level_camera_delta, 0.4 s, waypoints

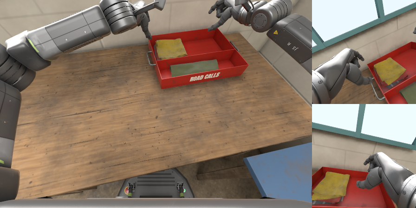R 233 282 591, -48 76 43, 7 -46 89, 41, tips 15 8 125, 15 86 126, 6 43 74, -10 40 66, -21 39 59. L -30 282 530, 30 86 40, 10 39 -91, 42, tips 15 -8 125, 15 -86 126, 7 -44 75, -10 -40 66, -21 -39 59. Base. Head 0 52. Camera 1290, 0 85 52, 100 0 0

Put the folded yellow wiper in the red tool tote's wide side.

R532480461495502496510t500492500i500508500m500500500r500500500l500500500 L470480444495499502510t500508500i500493500m500500499r500500500l501500500 B500500500
